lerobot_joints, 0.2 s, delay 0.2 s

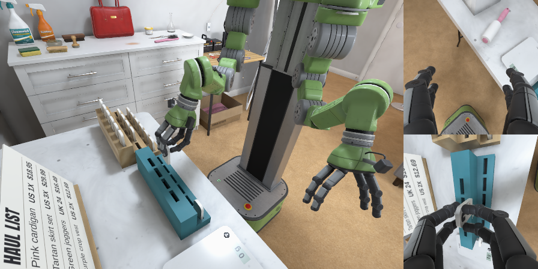R joints -30 22 46 52 32 -127 -104, 620 52 161, 37 -4 -93, -92 9 -37, 3, tips 18 -27 148, 18 -7 133, -18 -8 132, -18 -27 148. L joints 41 -25 75 84 132 132 -130, 421 490 187, 36 31 -88, 74 -67 7, 126, tips 18 74 147, 18 -74 147, -18 -74 147, -18 74 147. Torso joints 615. Base. Camera 895 496 611, -54 -59 -60, -77 64 6
{"right_j1.pos": -30.0, "right_j2.pos": 21.8, "right_j3.pos": 46.1, "right_j4.pos": 52.1, "right_j5.pos": 32.4, "right_j6.pos": -127.0, "right_j7.pos": -103.6, "right_grip.pos": 3, "right_thumb_x.pos": 18.4, "right_thumb_y.pos": -26.5, "right_thumb_z.pos": 148.1, "right_index_x.pos": 18.4, "right_index_y.pos": -7.3, "right_index_z.pos": 133.4, "right_middle_x.pos": -18.4, "right_middle_y.pos": -7.9, "right_middle_z.pos": 132.5, "right_ring_x.pos": -18.4, "right_ring_y.pos": -27.0, "right_ring_z.pos": 147.6, "left_j1.pos": 40.9, "left_j2.pos": -25.3, "left_j3.pos": 74.7, "left_j4.pos": 83.5, "left_j5.pos": 132.4, "left_j6.pos": 131.6, "left_j7.pos": -129.6, "left_grip.pos": 100, "left_thumb_x.pos": 18.4, "left_thumb_y.pos": 74.0, "left_thumb_z.pos": 146.6, "left_index_x.pos": 18.4, "left_index_y.pos": -74.1, "left_index_z.pos": 146.5, "left_middle_x.pos": -18.4, "left_middle_y.pos": -74.1, "left_middle_z.pos": 146.5, "left_ring_x.pos": -18.4, "left_ring_y.pos": 74.1, "left_ring_z.pos": 146.5, "t1.pos": 615.3, "forward.pos": 0.0, "left.pos": 0.0, "turn_left.pos": 0.0}

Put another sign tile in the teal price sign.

{"right_j1.pos": -36.5, "right_j2.pos": 29.6, "right_j3.pos": 41.0, "right_j4.pos": 46.0, "right_j5.pos": 27.2, "right_j6.pos": -122.3, "right_j7.pos": -99.9, "right_grip.pos": 0, "right_thumb_x.pos": 18.4, "right_thumb_y.pos": -22.8, "right_thumb_z.pos": 147.4, "right_index_x.pos": 18.4, "right_index_y.pos": -9.8, "right_index_z.pos": 131.6, "right_middle_x.pos": -18.4, "right_middle_y.pos": -10.5, "right_middle_z.pos": 130.4, "right_ring_x.pos": -18.4, "right_ring_y.pos": -24.1, "right_ring_z.pos": 147.5, "left_j1.pos": 40.9, "left_j2.pos": -25.4, "left_j3.pos": 74.8, "left_j4.pos": 83.5, "left_j5.pos": 132.4, "left_j6.pos": 131.6, "left_j7.pos": -129.6, "left_grip.pos": 100, "left_thumb_x.pos": 18.4, "left_thumb_y.pos": 74.0, "left_thumb_z.pos": 146.6, "left_index_x.pos": 18.4, "left_index_y.pos": -74.1, "left_index_z.pos": 146.5, "left_middle_x.pos": -18.4, "left_middle_y.pos": -74.1, "left_middle_z.pos": 146.5, "left_ring_x.pos": -18.4, "left_ring_y.pos": 74.1, "left_ring_z.pos": 146.5, "t1.pos": 615.3, "forward.pos": 0.0, "left.pos": 0.1, "turn_left.pos": 0.0}
